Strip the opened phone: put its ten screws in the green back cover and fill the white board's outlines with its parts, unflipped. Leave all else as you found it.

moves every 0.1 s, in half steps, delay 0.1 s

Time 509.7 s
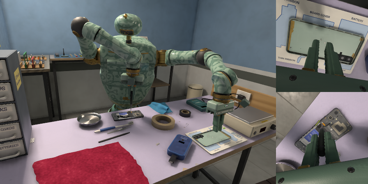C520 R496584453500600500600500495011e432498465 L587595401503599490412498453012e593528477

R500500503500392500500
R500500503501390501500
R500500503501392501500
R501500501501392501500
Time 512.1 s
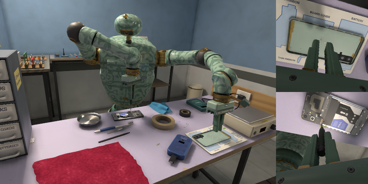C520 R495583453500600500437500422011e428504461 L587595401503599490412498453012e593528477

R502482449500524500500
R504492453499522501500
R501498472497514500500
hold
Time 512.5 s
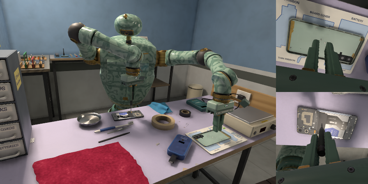C520 R496581443500600500425500434011e429505460 L587595401503599490412498453012e593528477

hold
R500498500500500500500
hold
hold
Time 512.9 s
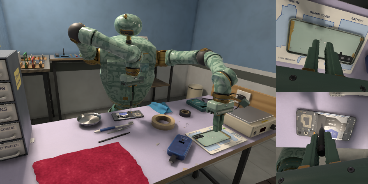C520 R496581442500600500424500435011e429505460 L587595401503599490412498453012e593528477

R500498506500530500500
R500498508500564500500
R501498510499588499500
R502498511499602499500e501492504
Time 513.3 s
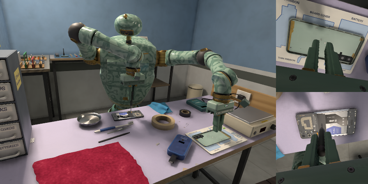C520 R496581443500600500408500462011e429505460 L587595401503599490412498453012e593528477

R501498513499608499500e504486507
R499498511499610499500
R499498511499612499500
R499498511499610499500
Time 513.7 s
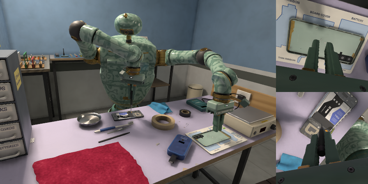C520 R496580445500600500409500542011e430503462 L587595401503599490412498453012e593527477

R499498511499610499500
R499498511499612499500
R499498511499612499500e502486509
R501498510499612499500e504484510
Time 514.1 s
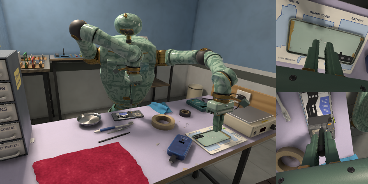C520 R496580447500600500471500596011e430501462 L587595401503599490412498453012e593527477

R501498510499610499500e504490507
R499498511499610499500e504490507
R498498510499610499500e502486509
R498498510499612499500e505486509
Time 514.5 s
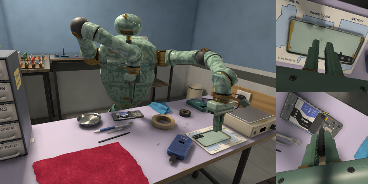C520 R496580449500600500551500586011e431499464 L587595401503599490412499453012e593528477

R499498511499612499500e507486510
R499500511499610499500e508486512
R499500511499610499500
R498498510499612499500
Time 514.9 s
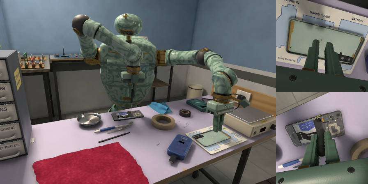C520 R496580452500600500598500519011e432495466 L587595401503599490412498453012e593528477

R500498508500610500500
R498500507500610500500
R500502506499610499500
R500502506499612499500e503496503
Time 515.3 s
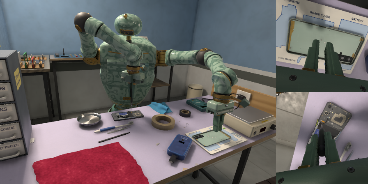C520 R496581453500600500580500440011e434492469 L587595401503599490412498453012e593528477

R500502506499608499500
R498502504499604499500
R498502504500582500500
R498500504500558500500
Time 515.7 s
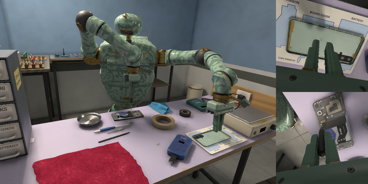C520 R496581454500600500513500401011e436491471 L587595401503599490412498453012e593527477

R499498501499530499500
hold
hold
R500500503500500500500
hold
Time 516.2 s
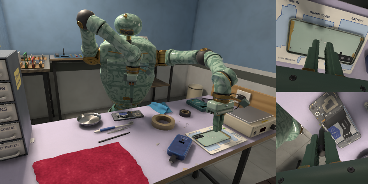C520 R496581454500600500494500400011e436489472 L587595401503599490412498453012e593527477

hold
R500504500
R500508500
R500508500
R499506501
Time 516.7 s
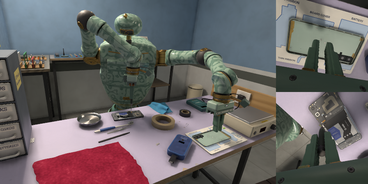C520 R496583454500600500494500400011e437490471 L587595401503599490412498453012e593527477

R499504501
hold
hold
R500500500501484501500
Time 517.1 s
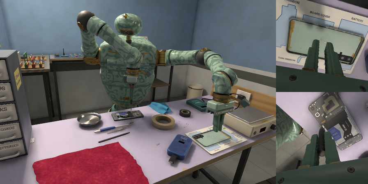C520 R496584454500600500494500400011e437490471 L587595401503599490412498453012e593527477

R500502500501464501500
R499502501500444500500
R499502501500426500500
R500502500501410501500
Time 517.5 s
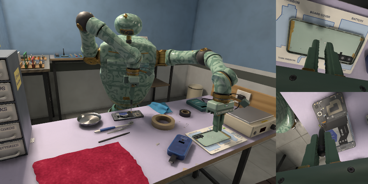C520 R496584454500600500526500403011e436492470 L587595401503599490412498453012e593527477

R501502501501400501500
R501502501500394500500
R501502501500392500500
R501502501503392500500
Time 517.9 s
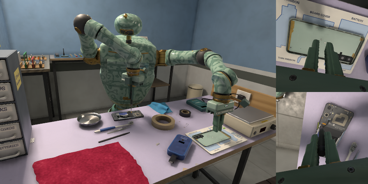C520 R496584454500600499585500447011e434495467 L587595401503599490412498453012e593527477

R500502500503394500500
R501502501503394500500
R501502501500392500500
R501502501500392500500
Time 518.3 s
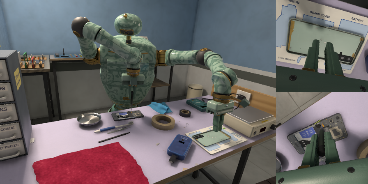C520 R496584454500600500597500524011e432498465 L587595401503599490412498453012e593527477

R501502501501394501500
R501502501503394500500e497504497
R500502503501392499500
R500500503500392500500
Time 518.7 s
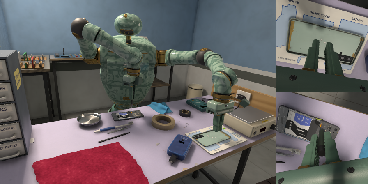C520 R496584454500600500550500587011e431500464 L587595401503599490412498453012e593527477

R500500503501394501500
R500502503503394500500
R499500501503394500500
R499500501500394500500
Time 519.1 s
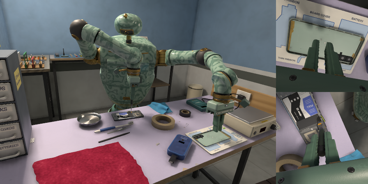C520 R496584454500600500472500596011e430501462 L587595401503599490412498453012e593527477

R500502503501394501500
R499500501501394501500
R499500501501394501500
R499500501501394501500
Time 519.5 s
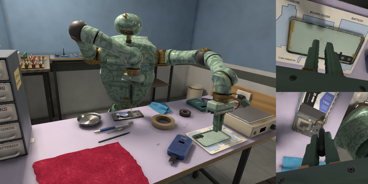C520 R496584454500600500411500546011e429503462 L587595401503599490412498453012e593527477

R499500501501394501500
R499500501501394501500e497500500
R499500501501394501500
R499500501501394501500
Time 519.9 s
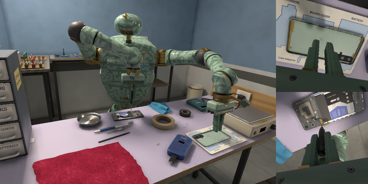C520 R496584454500600500405500468011e429504461 L587595401503599490412498453012e593527477

R497500500501402501500
R499500501500440500500
R499500501500478500500
hold
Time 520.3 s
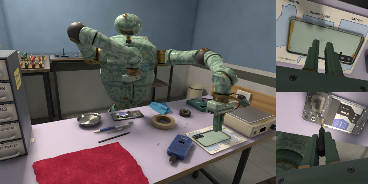C520 R496583454500600500437500422011e428504461 L587595401503599490412498453012e593527477

hold
R499496501
R499492501500504500500
R500488503500514500500
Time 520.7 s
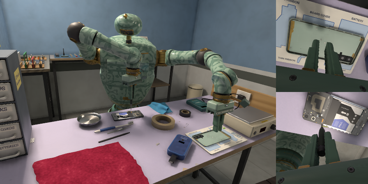C520 R496583454500600500438500422011e428504461 L587595401503599490412498453012e593528477

R501490501500530500500
R501492501499566499500
R501494501499598499500e503490506
R501496501499612499500
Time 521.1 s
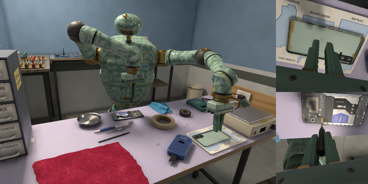C520 R496581454500600500414500450011e428503461 L587595401503599490412498453012e593527477

R501498501499614499500
R500498500499616499500
R499498501499616499500e505490506
R501500501499614499500
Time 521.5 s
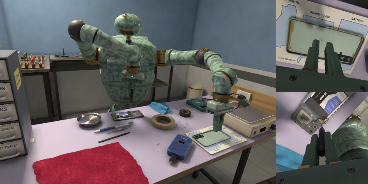C520 R496581454500600500406500534011e429502462 L587595401503599490412499453012e593528477

R501498501499614499500
R500500500499616499500
R500500500499616499500
R501498501499616499500e505492506
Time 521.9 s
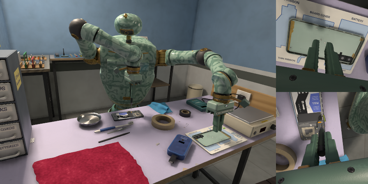C520 R496581454500600500465500594011e430500463 L587595401503599490412498453012e593527477

R500498500499614499500
R500498500499614499500e504484510
R499498501499616499500
R499498501499616499500
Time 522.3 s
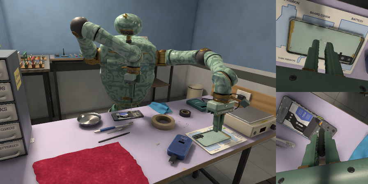C520 R496581454500600500549500587011e431498464 L587595401503599490412498453012e593527477

R499500499499616499500
R499500499499614499500
R499498501499614499500
R498498504499614499500e511482515
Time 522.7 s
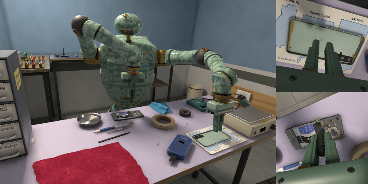C520 R496581454500600500598500518011e432496466 L587595401503599490412498453012e593527477

R499498501500616500500
R499498501500616500500
R499498501499616499500
R500498503499614499500e500496503
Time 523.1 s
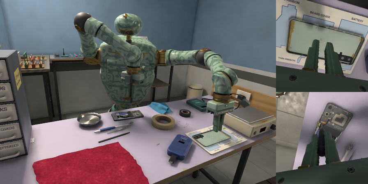C520 R496581454500600500577500436011e434493469 L587595401503599490412498453012e593527477

R500498503499616499500
R499500501499616499500
R498500504500606500500
R500498503500566500500
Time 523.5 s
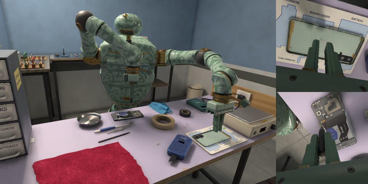C520 R496581454500600500502500400011e435491470 L587595401503599490412498453012e593527477

R500498500500524500500
hold
hold
R499504501
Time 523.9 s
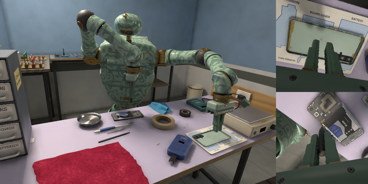C520 R496581454500600500482500402011e436489472 L587595401503599490412498453012e593527477

R499510501
R500510503
R500506503
R499502501
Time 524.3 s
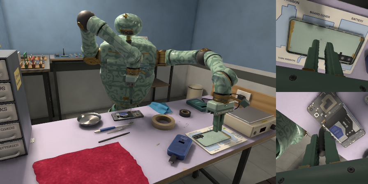C520 R496583454500600500482500402011e437490471 L587595401503599490412498453012e593527477

hold
hold
hold
hold
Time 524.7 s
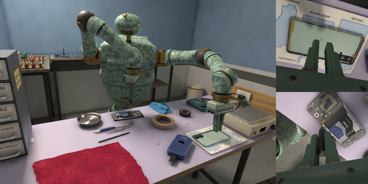C520 R496583454500600500482500402011e437490471 L587595401503599490412498453012e593527477

R500496500
R500494500
hold
hold
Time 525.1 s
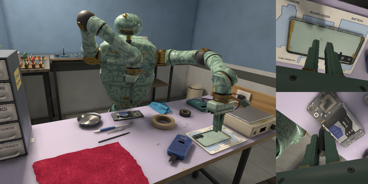C520 R496583454500600500482500402011e437490471 L587595401503599490412498453012e593527477

R500502503
R500504503
hold
R500500500
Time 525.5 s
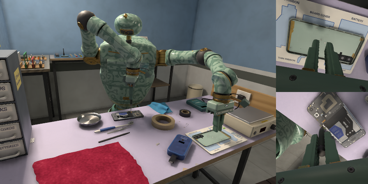C520 R496583454500600500482500402011e437490471 L587595401503599490412498453012e593527477

hold
hold
R500496500
R500494500
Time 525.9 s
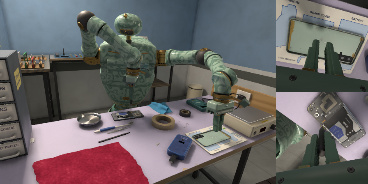C520 R496583454500600501482500402011e437490471 L587595401503599490412498453012e593527477

hold
hold
R499502501
R499504501
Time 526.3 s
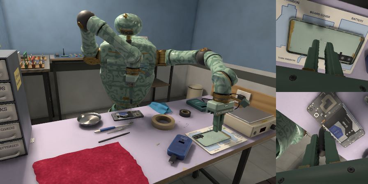C520 R496583454500600500482500402011e437490471 L587595401503599490412498453012e593527477

hold
hold
hold
R501496501
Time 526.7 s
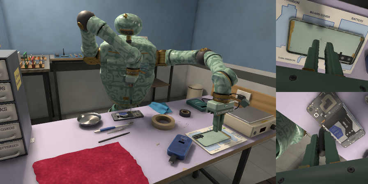C520 R496583454500600500482500402011e437490471 L587595401503599490412498453012e593527477

R501494501
hold
hold
R499502501
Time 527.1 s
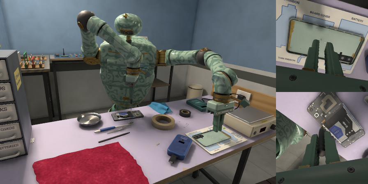C520 R496583454500600500482500402011e437490471 L587595401503599490412498453012e593527477

R499504501
hold
hold
hold
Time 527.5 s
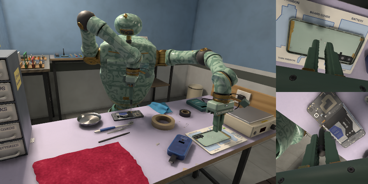C520 R496583454500600500482500402011e437490471 L587595401503599490412498453012e593527477

R500500500500484500500
R500502500500464500500
R500502500500444500500
R500502500500428500500
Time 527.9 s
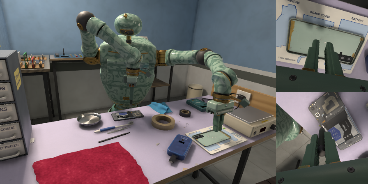C520 R496584454500600500500500400011e436491470 L587595401503599490412498453012e593527477

R501502501500410500500
R501502501500396500500
R501502501500392500500
R500502500503392500500
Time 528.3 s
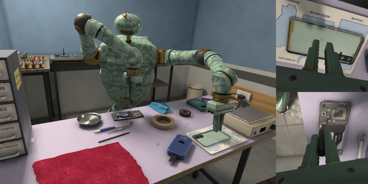C520 R496583454500600500565500424011e434494468 L587595401503599490412498453012e593527477

R500502500503390500500
R501502501500390500500
R501502501500390500500
R501502501501392501500
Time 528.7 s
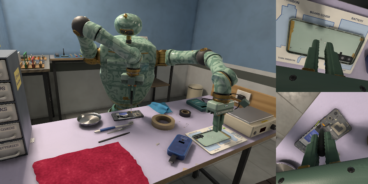C520 R496583454500600500600500496011e432497465 L587595401503599490412498453012e593527477

R501502501501392501500
R500502503501390499500
R500502503501390499500e494504497
R500502503501392501500
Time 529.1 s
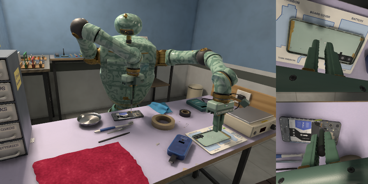C520 R496583454500600500571500570011e431500463 L587595401503599490412498453012e593527477

R500502503501392501500
R500502503501390501500
R499502501501390501500
R499502501501392501500
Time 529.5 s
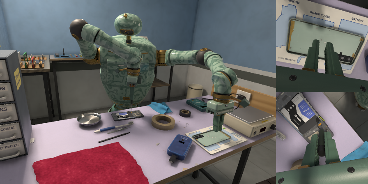C520 R496583454500600500497500600011e430501463 L587595401503599490412498453012e593527477

R499502501501392501500
R499502501501392501500
R499502501501390501500
R499502501501390501500
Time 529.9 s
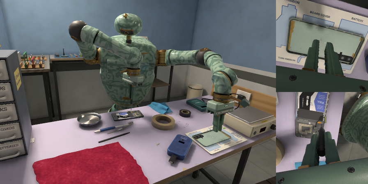C520 R496583454500600500426500567011e429502462 L587595401503599490412498453012e593527477

R499502501500390500500
R499502501500392500500
R497502500501392501500
R497502500501390501500e500500500
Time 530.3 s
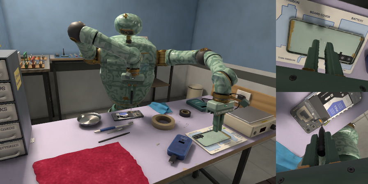C520 R496583454500600500400500491011e428504461 L587595401503599490412498453012e593527477

R499502501501390501500
R499502501499398501500
R500502500499436501500
R500502500500478500500
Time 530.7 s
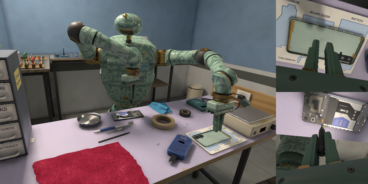C520 R496583454500600500434500425011e428504461 L587595401503599490412498453012e593527477

R500502500500496500500
hold
hold
R499496501
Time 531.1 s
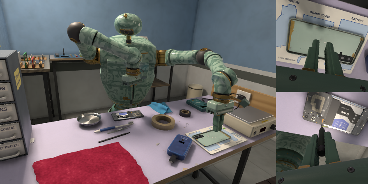C520 R496583454500600500437500422011e428504461 L587595401503599490412498453012e593527477

R499492501500502500500
R500490503500514500500
R501490501500532500500
R501492501500566500500
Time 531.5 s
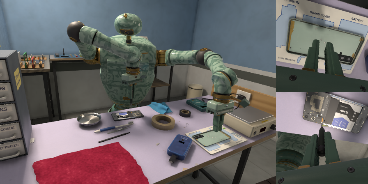C520 R496582454500600500431500427011e428504461 L587595401503599490412498453012e593527477

R501494501499598499500
R501496501499612499500e503490506
R500498503499614499500
R500500503499614499500
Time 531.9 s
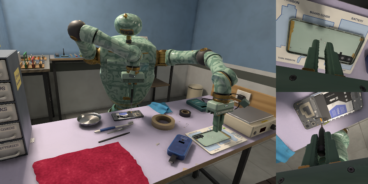C520 R496581454500600500400500491011e428502462 L587595401503599490412498453012e593527477

R501500501499614499500
R500498500499616499500
R500498500499616499500e504488507
R500498500499614499500
